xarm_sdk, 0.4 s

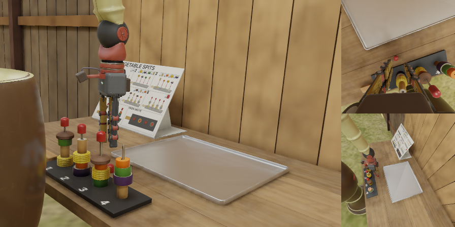R 409 -6 104, -1 -1 -100, -32 -95 1, 37. Base. Camera -137 -728 372, 72 66 -21, 69 -73 5
arm.set_servo_cartesian([409.0, -5.5, 103.9, 179.3, 0.7, -18.5])
arm.set_gripper_position(237)
base.move(0.0, 0.0, 0.0)

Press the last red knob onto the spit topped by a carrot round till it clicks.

arm.set_servo_cartesian([415.9, 1.4, 71.5, 179.8, 0.4, -20.4])
base.move(0.2, 0.0, 0.0)
